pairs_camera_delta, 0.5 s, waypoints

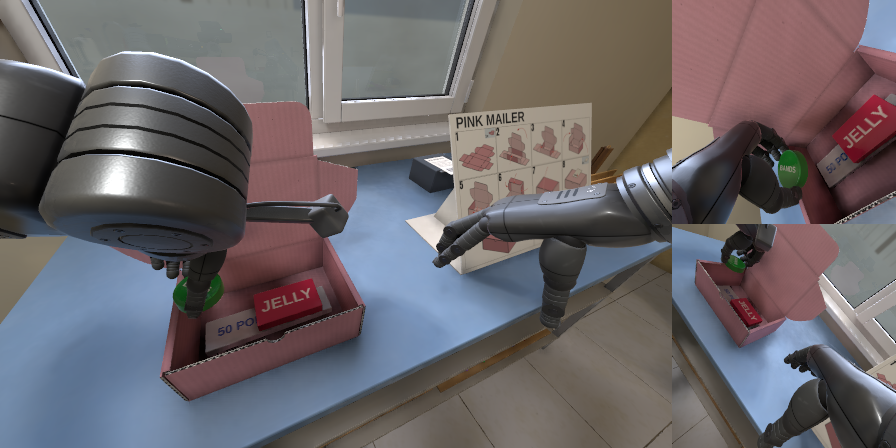R 180 70 274, -2 79 61, -70 -45 56, 96, tips 15 -12 123, 21 105 124, 4 106 126, -13 107 122, -27 102 104. L -170 73 287, -35 81 46, 35 57 -74, 46, tips 15 -13 124, 21 -75 125, 4 -73 125, -12 -68 122, -27 -69 109. Base. Head -4 17. Camera 359, 2 -79 -61

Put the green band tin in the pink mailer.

R: position x=-1 y=+0 z=+0 thumb thumb_x=+0 thumb_y=+0 thumb_z=+0 index index_x=+0 index_y=-1 index_z=+0 middle middle_x=+0 middle_y=-1 middle_z=+0 ring ring_x=+0 ring_y=+0 ring_z=+0 little little_x=-1 little_y=+2 little_z=-1 | L: position x=+13 y=+55 z=+51 rotation rx=+0.6 ry=-0.2 rz=-0.7 grip=-15 thumb thumb_x=+1 thumb_y=-15 thumb_z=-2 index index_x=+0 index_y=+11 index_z=-2 middle middle_x=+0 middle_y=+5 middle_z=-1 little little_x=+0 little_y=+0 little_z=+0 | base forward=+0 left=+0 turn_left=+0.0
